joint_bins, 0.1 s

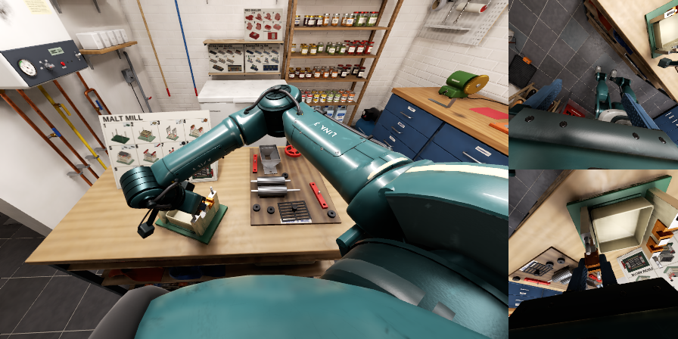R joints 92 11 -107 101 -107 96 -37, 440 -58 139, 28 -37 -88, 79 62 -1, 23. L joints 128 70 -93 127 121 -108 62, 298 271 368, 0 0 -100, 0 -100 0, 110. Torso joints 485. Base. Head -32 43. Camera 100 -44 558, 62 -39 -68, -53 -85 0

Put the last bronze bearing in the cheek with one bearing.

127 128 127 128 127 127 128 0 128 128 128 128 128 128 128 255 128 128 128 128 128 128
